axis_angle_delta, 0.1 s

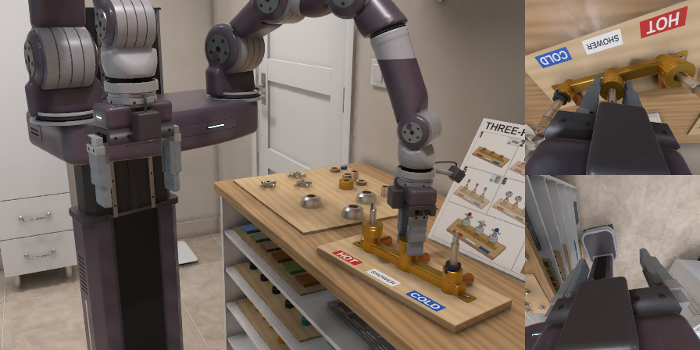R 358 -206 260, 0 0 -100, 0 -100 0, 94. L 474 288 71, 0 0 -100, -83 56 0, 42. Base. Camera 1013 -526 491, -74 61 -29, 64 77 -1

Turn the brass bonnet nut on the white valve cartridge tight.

right position: 0.0 0.0 0.0
left position: 0.0 0.0 0.0; rotation: 0.48 0.88 0.00 0.5; gripper: 5.3
base: 0.0 0.0 0.0
